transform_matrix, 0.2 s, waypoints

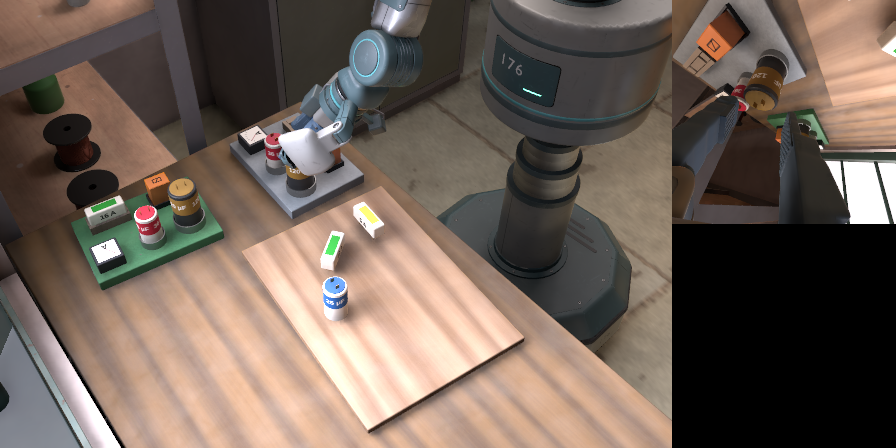R 637 -82 126, 35 -48 -81, 81 59 0, 55. Camera 1159 647 944, -43 -52 -74, -75 66 -3
matrix: -0.480 0.805 0.348 0.637 0.648 0.593 -0.478 -0.082 -0.592 -0.004 -0.806 0.126; gripper: 0.055

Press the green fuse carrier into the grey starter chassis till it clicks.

matrix: -0.474 0.815 0.333 0.657 0.658 0.579 -0.481 -0.040 -0.585 -0.009 -0.811 0.138; gripper: 0.075
